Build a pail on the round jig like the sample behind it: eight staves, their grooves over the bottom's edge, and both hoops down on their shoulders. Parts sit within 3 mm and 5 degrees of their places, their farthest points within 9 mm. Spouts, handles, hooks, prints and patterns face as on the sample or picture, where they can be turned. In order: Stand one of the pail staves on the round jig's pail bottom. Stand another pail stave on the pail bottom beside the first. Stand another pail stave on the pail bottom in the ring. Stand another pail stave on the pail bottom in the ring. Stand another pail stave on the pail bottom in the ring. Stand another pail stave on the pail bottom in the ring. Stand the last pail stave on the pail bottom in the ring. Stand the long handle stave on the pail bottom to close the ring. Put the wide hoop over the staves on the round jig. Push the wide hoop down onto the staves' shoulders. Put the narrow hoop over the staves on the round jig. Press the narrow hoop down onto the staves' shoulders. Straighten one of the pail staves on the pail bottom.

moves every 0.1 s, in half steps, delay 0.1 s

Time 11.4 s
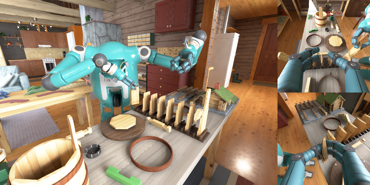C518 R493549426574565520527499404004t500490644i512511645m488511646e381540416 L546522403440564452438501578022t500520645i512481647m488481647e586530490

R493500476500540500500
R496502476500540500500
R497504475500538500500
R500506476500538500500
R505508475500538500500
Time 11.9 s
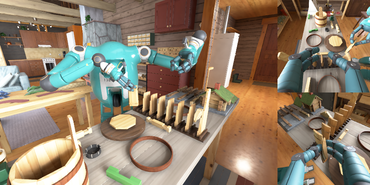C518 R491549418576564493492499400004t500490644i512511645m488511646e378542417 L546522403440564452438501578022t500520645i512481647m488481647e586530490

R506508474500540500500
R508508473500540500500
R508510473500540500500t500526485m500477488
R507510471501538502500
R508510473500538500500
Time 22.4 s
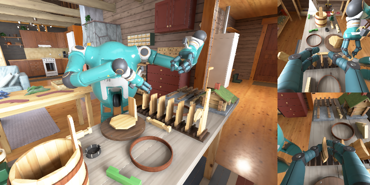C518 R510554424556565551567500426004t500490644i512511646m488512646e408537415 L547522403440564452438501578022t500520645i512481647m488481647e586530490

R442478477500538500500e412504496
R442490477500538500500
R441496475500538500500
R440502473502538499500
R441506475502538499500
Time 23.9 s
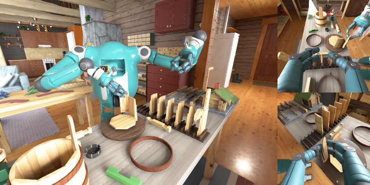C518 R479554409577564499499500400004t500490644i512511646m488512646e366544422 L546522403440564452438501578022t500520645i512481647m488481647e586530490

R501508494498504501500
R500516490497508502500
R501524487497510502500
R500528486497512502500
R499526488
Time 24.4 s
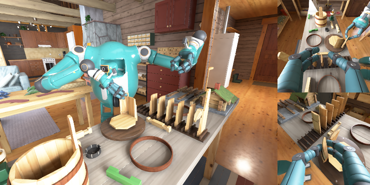C518 R480557407576565494495498400004t500490644i512511646m488512646e366545423 L546522403440564452438501578022t500520645i512481647m488481647e586530490

R499516496
hold
hold
Rt500527484i500476488m500476488
hold
hold
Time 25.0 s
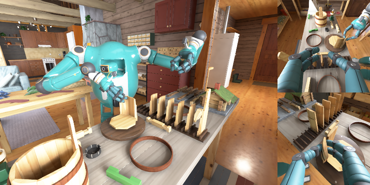C518 R480560406576565491491497400004t500490644i512511646m488512646e366547424 L546522403440564452438501578022t500520645i512481647m488481647e586530490

R501504497
R501502494498500501500
R500500493
R500500493498500501500
R499500491496500501500
R500500493494500502500
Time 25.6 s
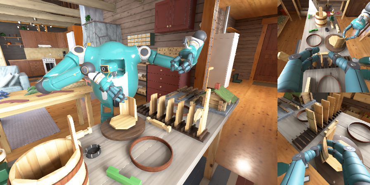C518 R480560404575565490491496400004t500490644i512512646m488512646e366547424 L546522403440564452438501578022t500520645i512481647m488481647e586531490

R499500496496500501500
hold
hold
R501500497497500499500
R501500497493500500500
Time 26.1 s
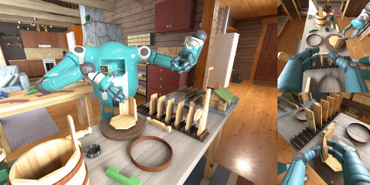C518 R479560403575565489491493401004t500490644i512512646m488512646e366546423 L546522403440564452438501578022t500520645i512481647m488481647e586530490

R501500497
hold
hold
hold
R500502500t500514493i500487494m500488495
Rt500499500i500499500m500499500
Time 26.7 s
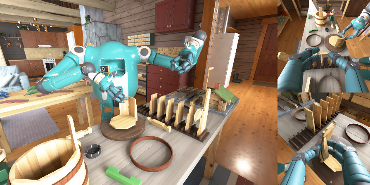C518 R480560403575565487491490401005t500490645i512512647m488512646e366547424 L546522403440564452438501578022t500520645i512481647m488481647e586530490

Rt500498500i500501500m500501500
Rt500498500i500503500m500503500
Rt500498500i500504500m500504500
R502502499t500494500i500506500m500507500
Rt500493500m500505500
Ri500503500
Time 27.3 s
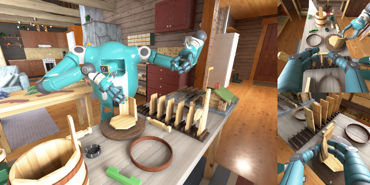C518 R480560403575565487491490401017t500484645i512518647m488517646e366547424 L546522403440564452438501578022t500520645i512481647m488481647e586530490

hold
hold
R498484501504498499500
R498466501506494498500
R503446498510486498500
R512434499514478500500
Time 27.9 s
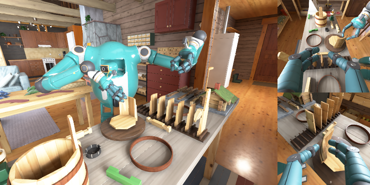C518 R479557403576564490493492401022t500480645i512520647m488519646e366545422 L546522403440564452438501578022t500520645i512481647m488481647e586530490

R534444503512470499500
R555470508504464499500
R566488510500460500500
R567494512500460500500
R567500512500462500500
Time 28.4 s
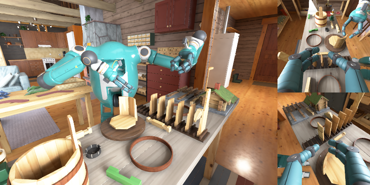C518 R490546405575564516522499402022t500480645i512520647m488519646e379537415 L546522403440564452438501578022t500520645i512481647m488481647e586530490

R567502509500462500500
R567504509500462500500
R566508510500462500500
R563516510498464501500
R555522508497468499500
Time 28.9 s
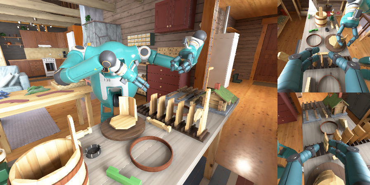C518 R507546409564564542555500417022t500480645i512520647m488519646e404531412 L546522403440564452438501578022t500520645i512481647m488481647e586530490

R538520505499476498500
R521514502500486500500
R508506502500494500500
R504504499
R502502499500498500500
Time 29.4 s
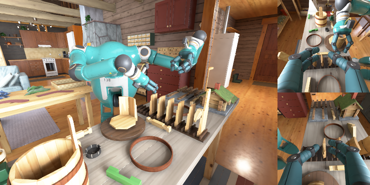C518 R516550411554565554570500429022t500480645i512520647m488519646e420527415 L546522403440564452438501578022t500520645i512481647m488481647e586530490

R502502499
hold
hold
hold
R501506502
R505512507498502501500
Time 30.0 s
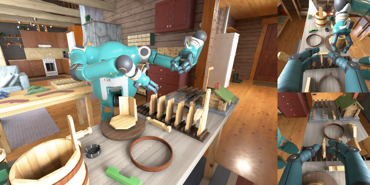C518 R516551411554565554571500430022t500480645i512520647m488519646e421527415 L546522403440564452438501578022t500520645i512481647m488481647e586530490

R510524510
R514532513
R515536514
R514534513t500503501i500495500m500497501
R510526510t500504501i500494500m500496501
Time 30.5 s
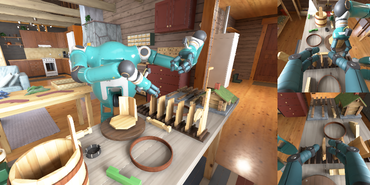C518 R519557414554565553571500429022t500480645i512520647m488519646e422530417 L546522403440564452438501578022t500520645i512481647m488481647e586530490

R506516505t500504500i500494500m500495500
R502508503t500505500i500494500m500494500
Rt500506500i500494500m500494500
R500500500i500494500m500494500
Rt500501500i500499500m500494500
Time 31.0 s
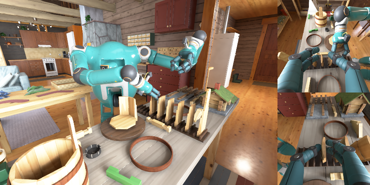C518 R521561415554565553570500429009t500486646i512512647m488513647e423532418 L546522403440564452438501578022t500520645i512481647m488481647e586530490

Rt500512495i500490496m500491496
Rt500523488i500482491m500483491
Rt500531480i500476486m500477486
Rt500530481i500476487m500477487
R500498500i500476487m500476488
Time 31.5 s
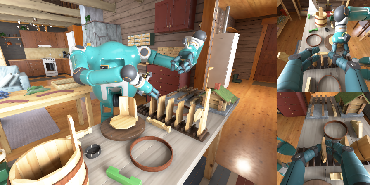C518 R521561415554565553570500429005t500488645i512510647m488510647e423532418 L546522403440564452438501578022t500520645i512481647m488481647e586530490

R500486500
R496468501
R475450503e470482482
R451440507
R424450509
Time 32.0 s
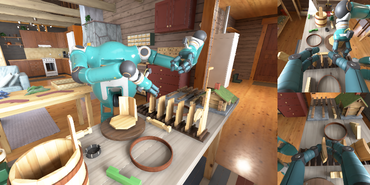C518 R519555415554565553570500429004t500489645i512510647m488511647e420530416 L547522403440564452438501578022t500520645i512481647m488481647e586530490

R403470511
R393488514
R391496515
R390498510
R393500504
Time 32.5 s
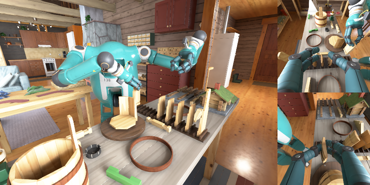C518 R494548418554565553570499429004t500489645i512510647m488511647e396535413 L546522403440564452438501578022t500520645i512481647m488481647e586531490

R394504488502498499500
R401510474
R425520448
R452528431
R477526443
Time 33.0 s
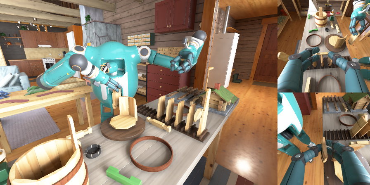C518 R468550412555565553570499429004t500489645i512510647m488511647e375538416 L546522403440564452438501578022t500520645i512481647m488481647e586531490

R490516465
R497508482
R499504491
R499502496
hold
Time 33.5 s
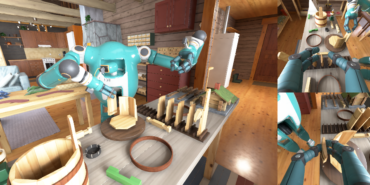C518 R464554403554565554571500429004t500489645i512510647m488511647e375538416 L546522403440564452438501578022t500520645i512481647m488481647e586530490

hold
Rt500528483m500475487
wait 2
R504506495500504500500
R509514492498508501500
R512524489497512499500e493506505
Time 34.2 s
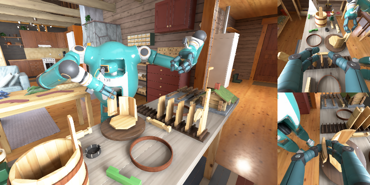C518 R465555402555565553569500428004t500489645i512510647m488511647e376538416 L546522403440564452438501578022t500520645i512481647m488481647e586530490

R512528489497512499500
R507524493
R504516495500504500500
hold
hold
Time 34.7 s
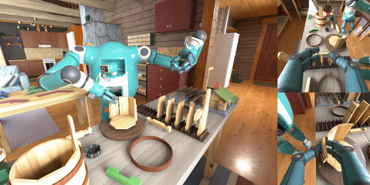C518 R467560400559565548564498423004t500489645i512510647m488510647e375540417 L546522403440564452438501578022t500520645i512481647m488481647e586530490

hold
R502502496
R505500494499500498500
R505500494
R505500494497500499500
R505500494496500498500
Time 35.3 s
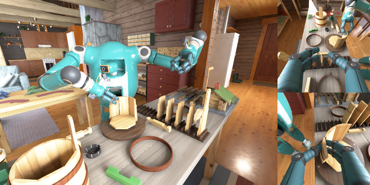C518 R468560399559565548564498423004t500489645i512510647m488510647e376540417 L546522403440564452438501578022t500520645i512481647m488481647e586531490

R505500494495500496500
hold
hold
hold
R500500500497502495500
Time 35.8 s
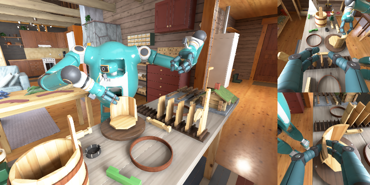C518 R469560398560565546564495423004t500489645i512510647m488510647e376540417 L546522403440564452438501578022t500520645i512481647m488481647e586530490

R500498500494502492500
hold
Rt500528484i500474486
R502500499499500498500
hold
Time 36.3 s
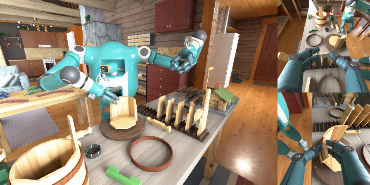C518 R469560398563564544563491423004t500489645i512510647m488510647e375541418 L546522403440564452438501578022t500520645i512481647m488481647e586530490

Rt500522489i500480491m500481491
R502502499t500508497i500493497m500493497
Rt500499500i500501500m500501500
Rt500498500i500502500m500502500
Rt500497500i500502500m500503500
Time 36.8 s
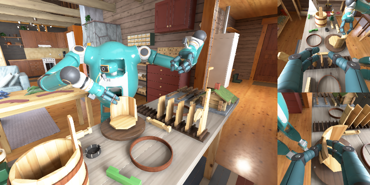C518 R469560398563564544563491423007t500488645i512512648m488511647e375541418 L546522403440564452438501578022t500520645i512481647m488481647e586530490

R501502502t500496499i500503499m500504499
Rt500492500i500507499m500507500
Rt500494500i500506499m500506500
Rt500497501i500504500
hold
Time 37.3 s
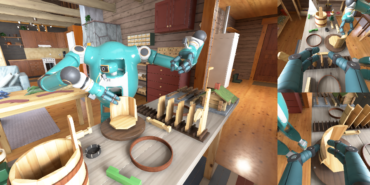C518 R469560398563564544563490423021t500480645i512518647m488518647e375541418 L546522403440564452438501578022t500520645i512481647m488481647e586530490

R500498500 L500502500
R499488498501498502500 L495514503502498499500
R498474497503494505500 L486530507503496498500
R492448496507492507500 L473558514502494496500
R482426495510492510500 L465580520502492496500
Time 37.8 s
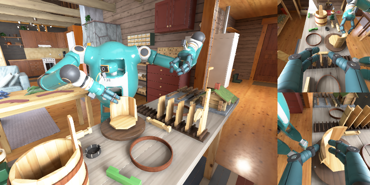C518 R469558398562564545564492424023t500480646i512519647m488519647e376539416 L545525403442565452436500577022t500520645i512481647m488481647e586532492

R455428492508508509500 L460592523503490498500
R431442492505526504500 L460590523504490495500
R414464492503536501500 L468568517504492495500
R409474492502538499500 L481540511
R409486492500538500500 L491520504500498500500
